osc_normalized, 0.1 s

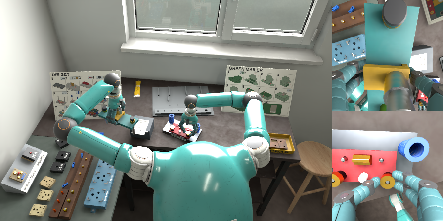R 468 -44 811, -1 0 -100, -47 -88 0, 21, tips 0 -21 146, 12 16 146, -12 18 147. L 455 334 989, 0 0 -100, 84 -54 0, 65, tips 0 41 145, 12 -41 146, -12 -41 146. Base. Camera -543 214 1979, 71 -9 -69, -12 -99 1

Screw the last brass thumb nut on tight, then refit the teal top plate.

[0.000, 0.000, 0.000, -0.001, 0.003, -0.303, 0.67, 0.000, 0.000, 0.000, 0.000, -0.010, -0.002, 0.000, 0.000, 0.000, 0.000, 0.000, 0.000, 0.000, 0.000, 0.000, 0.21, 0.000, 0.000, 0.000, 0.000, 0.000, 0.000, 0.000, 0.000, 0.000, 0.000, 0.000, 0.000]
